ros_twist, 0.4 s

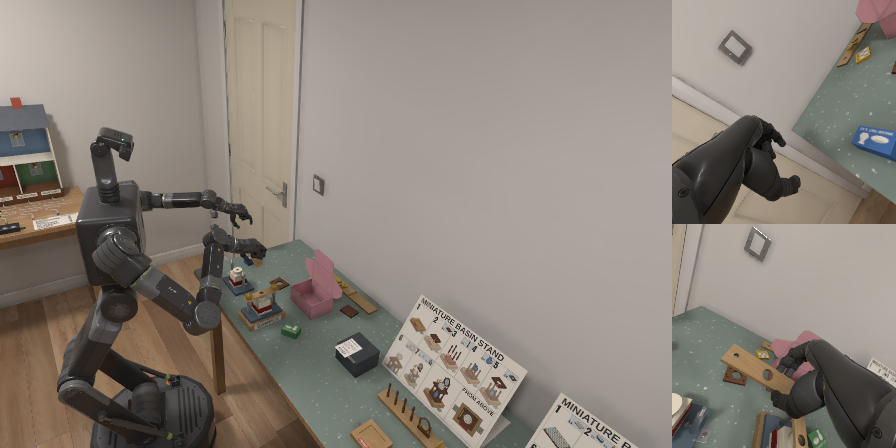R 469 2 220, 31 16 -94, 93 12 33, 25, tips 16 27 124, 24 68 125, 7 68 124, -10 43 56, -22 42 51. L 499 421 152, 35 13 -93, -93 17 -32, 32, tips 15 -14 124, 15 -79 125, 6 -43 74, -10 -40 66, -21 -39 59. Base. Camera 194 -1417 1167, 35 81 -47, 93 -36 8

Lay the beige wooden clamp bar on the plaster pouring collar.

right_twist: {linear: {x: -0.066, y: 0.155, z: -0.099}, angular: {x: -0.22, y: 0.35, z: 0.15}}
right_gripper: {position: 0.011}
right_thumb: {thumb_x: 0.000, thumb_y: 0.000, thumb_z: 0.000}
right_index: {index_x: 0.000, index_y: 0.000, index_z: 0.000}
right_middle: {middle_x: 0.000, middle_y: 0.000, middle_z: 0.000}
right_ring: {ring_x: 0.000, ring_y: 0.000, ring_z: 0.000}
right_little: {little_x: 0.000, little_y: 0.000, little_z: 0.000}
left_twist: {linear: {x: 0.000, y: 0.001, z: 0.000}, angular: {x: 0.00, y: 0.00, z: 0.00}}
left_gripper: {position: 0.032}
left_thumb: {thumb_x: 0.000, thumb_y: 0.000, thumb_z: 0.000}
left_index: {index_x: 0.000, index_y: 0.000, index_z: 0.000}
left_middle: {middle_x: 0.000, middle_y: 0.000, middle_z: 0.000}
left_ring: {ring_x: 0.000, ring_y: 0.000, ring_z: 0.000}
left_little: {little_x: 0.000, little_y: 0.000, little_z: 0.000}
cmd_vel: {linear: {x: 0.000, y: 0.000}, angular: {z: 0.000}}
